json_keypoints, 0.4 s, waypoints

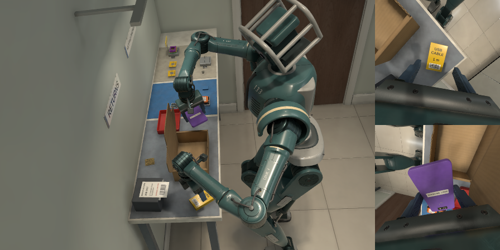R 388 -66 167, -12 -15 -98, 91 38 -17, 75. L 379 284 85, -14 -9 -99, -54 84 0, 79. Base. Camera 228 1121 1285, 12 -70 -70, -99 -4 -13
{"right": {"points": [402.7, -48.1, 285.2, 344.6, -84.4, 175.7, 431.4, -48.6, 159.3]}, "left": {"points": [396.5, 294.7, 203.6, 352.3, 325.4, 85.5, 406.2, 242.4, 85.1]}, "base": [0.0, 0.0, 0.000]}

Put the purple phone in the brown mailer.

{"right": {"points": [416.3, 103.6, 210.5, 372.9, 64.0, 97.5, 458.4, 63.1, 97.4]}, "left": {"points": [396.4, 294.6, 204.0, 352.2, 325.3, 85.9, 406.2, 242.3, 85.6]}, "base": [0.0, -0.1, 0.000]}
